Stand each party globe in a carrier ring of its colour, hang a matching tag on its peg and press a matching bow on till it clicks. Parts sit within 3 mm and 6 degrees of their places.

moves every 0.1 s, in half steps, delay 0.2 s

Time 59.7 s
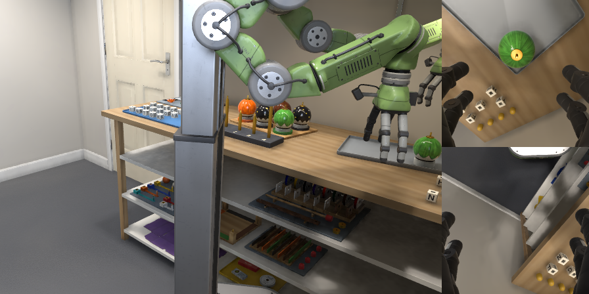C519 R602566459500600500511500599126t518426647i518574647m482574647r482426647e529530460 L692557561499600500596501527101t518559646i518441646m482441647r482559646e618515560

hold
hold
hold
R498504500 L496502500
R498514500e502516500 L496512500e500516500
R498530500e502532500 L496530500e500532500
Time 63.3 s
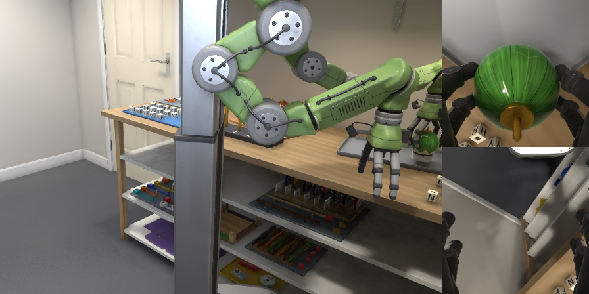C519 R602589459500600500511500599126t518426647i518574647m482574647r482426647e530553460 L689594566500600500596500527080t518549647i518453646m482454647r482548646e613548562

L434462592500504504500
L432466591
L430468589500504502500
L430470589500504500500
L428470589500504500500
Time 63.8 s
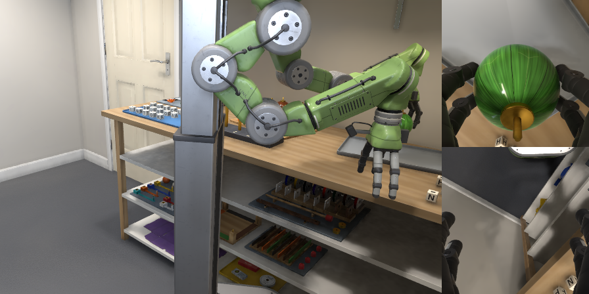C519 R602588459500600500511500599126t518426647i518574647m482574647r482426647e530553460 L673584588498600499597502525080t518549647i518454646m482454647r482548646e604548572

L428472589500504500500
L426472589500504500500
L426472589500504500500
L426472587502504500500
L425474587502504498500
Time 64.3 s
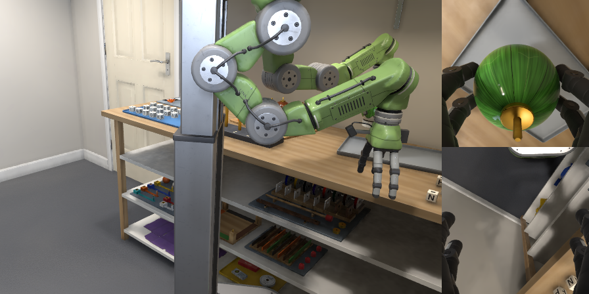C519 R602588459500600500511500599126t518426647i518574647m482574647r482426647e530553460 L656577611500600498598501521080t518549647i518454646m482454647r482548646e591542580

L425476585502504498500
L425476585502504500500
L425474585502504500500
L423474582502504498500
L423476582502506498500
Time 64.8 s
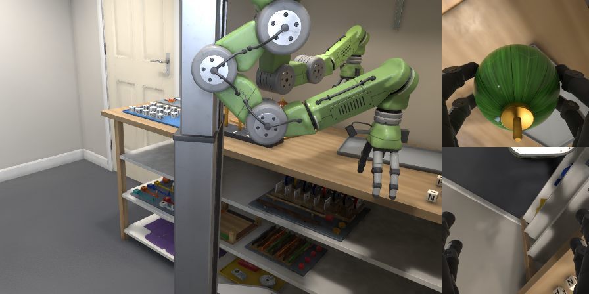C519 R602588459500600500511500599126t518426647i518574647m482574647r482426647e530553460 L637571634501600499598499518080t518549647i518454646m482454647r482548646e581536588

L421480582502506500500
L421482582502506500500
L421484580502506500500
L419486580502506500500
L417486580502506500500
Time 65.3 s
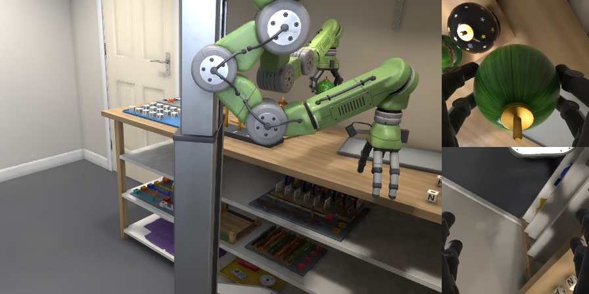C519 R602588459500600500511500599126t518426647i518574647m482574647r482426647e530553460 L618566656502600500599498513080t518549647i518454646m482454647r482548646e574530598

L417488580502506500500
L417490578502508500500
L415494578502508500500
Re500502500 L415498578502508502500e471470547
L415502578504510502500
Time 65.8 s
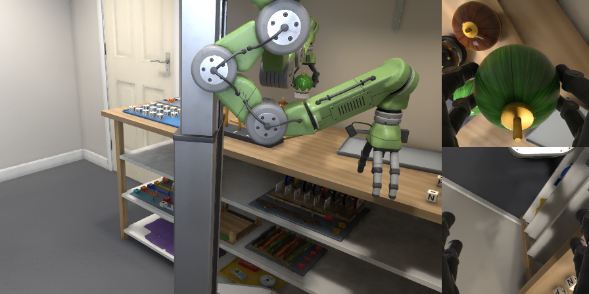C519 R602588459500600500511500599126t518426647i518574647m482574647r482426647e530553460 L597564677502600500600498507080t518549647i518454646m482454647r482548646e567525610

L418508576504510500500
L416522572502510500500
L419534566502510500500e468508553
Re500500500 L426556557502512500500e469524545
L437576544502512500500
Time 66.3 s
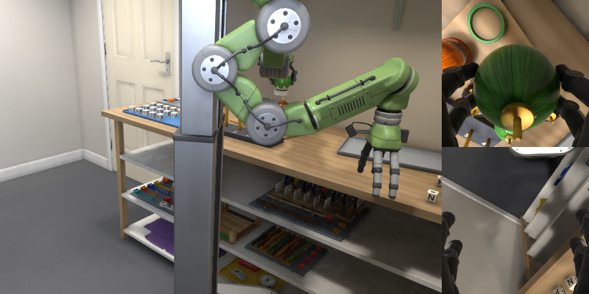C519 R602588459500600500511500599126t518426647i518574647m482574647r482426647e530553460 L576566698501600500600499498080t518549647i518454646m482454647r482548646e559519624

L455586529500508500500
L472586517502506502500
L485570508
L496550502
L500526498
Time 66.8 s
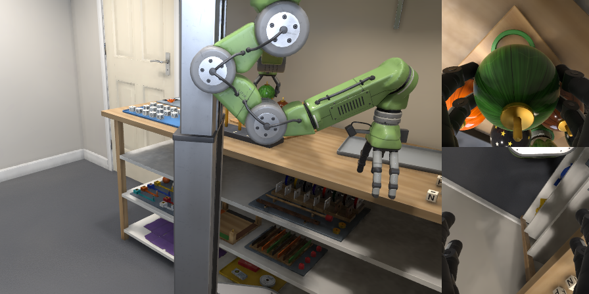C519 R602588459500600500511500599126t518426647i518574647m482574647r482426647e530553460 L561585709500600499599499490080t518549647i518454646m482454647r482548646e553525632

hold
hold
hold
hold
hold
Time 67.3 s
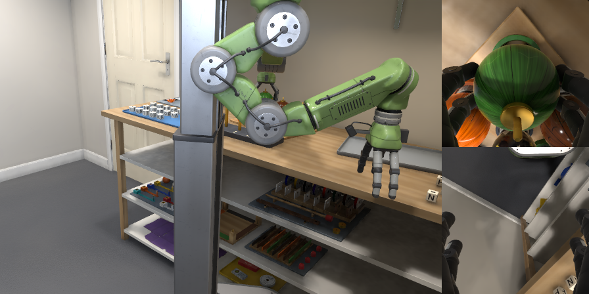C519 R602588459500600500511500599126t518426647i518574647m482574647r482426647e530553460 L560592709500600500599500489080t518549647i518454646m482454647r482548646e553529632

L500498496
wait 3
L500506498
L500516498
L500520498
L498518498
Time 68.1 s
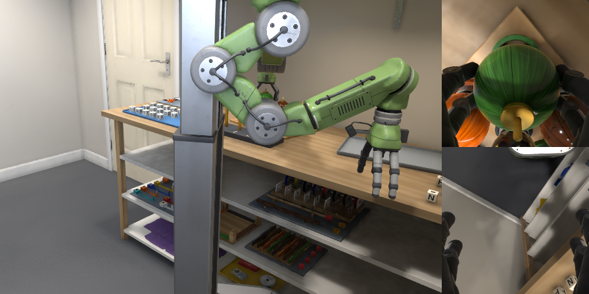C519 R602588459500600500511500599126t518426647i518574647m482574647r482426647e530553460 L561592709500600500599500489080t518549647i518454646m482454647r482548646e553530632

L498516498
L498514498
hold
L500500498
hold
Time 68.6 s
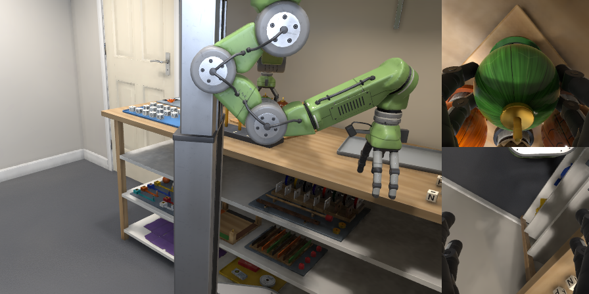C519 R602588459500600500511500599126t518426647i518574647m482574647r482426647e530553460 L561598709500600500599500489080t518549647i518454646m482454647r482548646e553532632

hold
L498500496t500496500i500509500m500508500r500489500
Lt500501500i500500501m500500501r500500501
Li500499500m500499500r500501500
Lt500501500i500499500m500499500r500501500
Lt500502500i500498500m500498500r500502500
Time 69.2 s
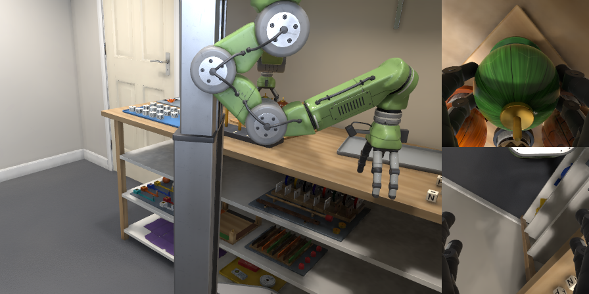C519 R602588459500600500511500599126t518426647i518574647m482574647r482426647e530553460 L561598709500600500599500489082t518550647i518453647m482453647r482549647e553532632

Lt500503500i500498500m500497500r500503500
Lt500505500i500493500m500493500r500505500
Lt500503500i500494500
Lt500501500i500496500
Li500499500
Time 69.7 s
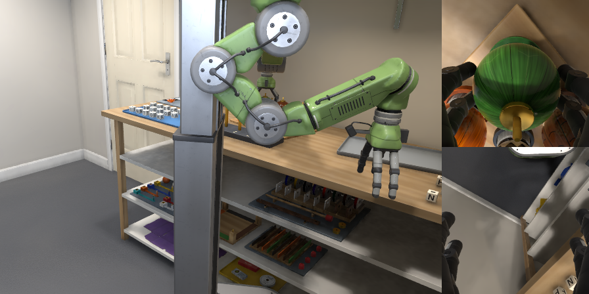C519 R602588459500600500511500599126t518426647i518574647m482574647r482426647e530553460 L561599709500600500599500489090t518554647i518449647m482449647r482553647e553532632

hold
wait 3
L502474496500494498500
L507448495498488498500t500497500i500502500m500502500r500498500
L513418491498474498500t500496500i500504500m500504500r500495500
L522404486496460498500t500492500i500510500m500510500r500489500
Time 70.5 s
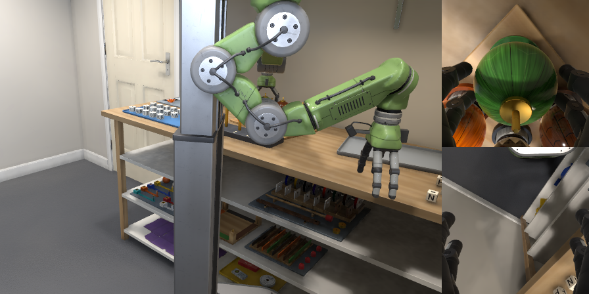C519 R602588459500600500511500599126t518426647i518574647m482574647r482426647e530553460 L561595709501600500600499492094t518555647i518445647m482446647r482555647e553532632

L532406483496446498500t500500499i500501500m500501500r500498500
L536420480494436497500t500502500m500498500r500503500
L539444478494430497500
L541462478492430497500
L541478478492430497500
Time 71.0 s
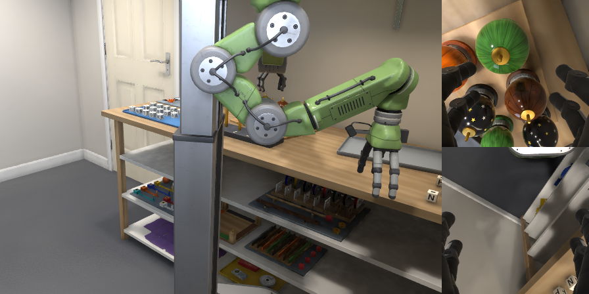C519 R602588459500600500511500599126t518426647i518574647m482574647r482426647e530553460 L568574706503600498594498535087t518552647i518449647m482449647r482551647e555524631

L538484480492430499500
L541492478492430499500
L541494478490428499500
L539498478490428499500
L538498480490432499500e515502494
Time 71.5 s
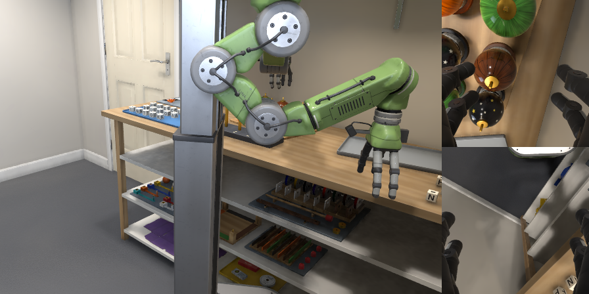C519 R602588459500600500511500599126t518426647i518574647m482574647r482426647e530553460 L579570700507600495555501584088t518552647i518448647m482448647r482552647e560525630

L534500481492440501500e513498493
L528498485492450501500e511496495
L515498490496470500500e506500501
Le500498500
hold
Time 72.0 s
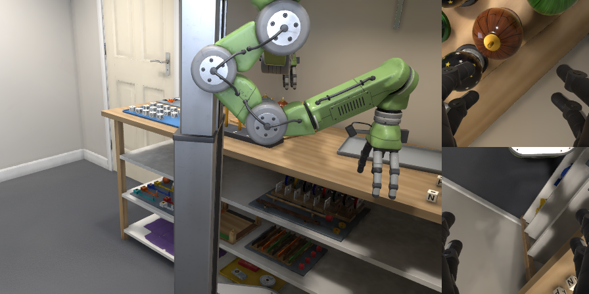C519 R602589459500600500511500599126t518426647i518574647m482574647r482426647e530553460 L588570696510599492504508600088t518552647i518448647m482448647r482552647e563526629

hold
hold
hold
B499501500
B496503500
B491506500
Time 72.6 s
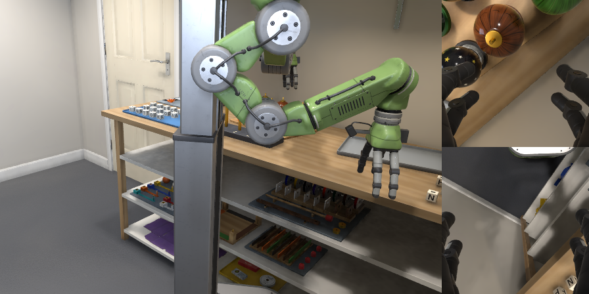C519 R602588459500600500511500599126t518426647i518574647m482574647r482426647e530553460 L588570696510599492503508600088t518552647i518448647m482448647r482552647e563526628

B486509500
B480512500
B476515500
B471519500
B467522500
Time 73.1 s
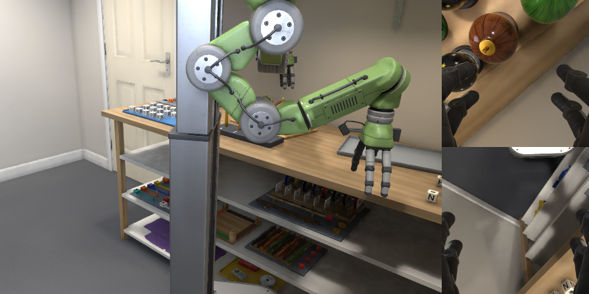C519 R597589463500600500511500599126t518426647i518574647m482574647r482426647e525553464 L584570700510599492503508600088t518552647i518448647m482448647r482552647e558526633

B463524500
B459526500
B455529500
B451531500
B448533500
